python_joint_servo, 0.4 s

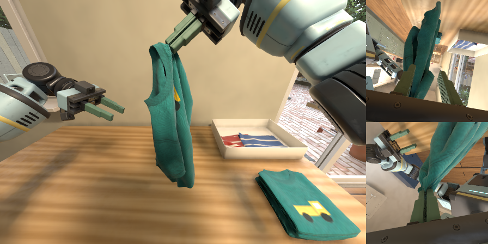R joints 145 2 -53 35 127 -108 -106, 514 19 1299, -34 71 -61, -32 -70 -64, 2. L joints 117 45 -56 71 138 -92 -59, 562 206 1129, -15 -89 -43, 99 -17 -1, 43. Torso joints 348. Base. Head 0 28. Camera 225 0 1277, 88 0 -47, 0 -100 0
right.servo_j([2.538, 0.034, -0.924, 0.603, 2.224, -1.888, -1.847])
right.gripper.move(0.002)
left.servo_j([2.047, 0.778, -0.980, 1.242, 2.411, -1.601, -1.027])
left.gripper.move(0.043)
torso.move(0.348)
base.move(0.000, 0.000, 0.000)
head.move(0.000, 0.491)

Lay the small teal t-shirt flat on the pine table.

right.servo_j([2.541, 0.030, -0.924, 0.595, 2.222, -1.894, -1.859])
right.gripper.move(0.000)
left.servo_j([1.897, 0.890, -0.914, 1.546, 2.458, -1.332, -0.955])
